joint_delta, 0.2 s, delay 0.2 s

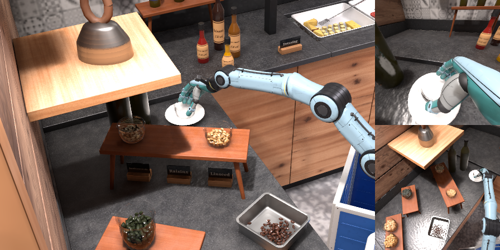R joints 106 36 9 58 5 30 41, 43 -933 54, 36 -42 -83, -75 -66 0, 83, tips 19 7 148, 25 109 149, 5 105 149, -15 102 145, -33 104 130. Camera 1592 -116 1275, -71 -37 -60, -42 91 -7

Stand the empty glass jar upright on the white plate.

R500501498498500504501501t499499500i500501500m500501500r500500500
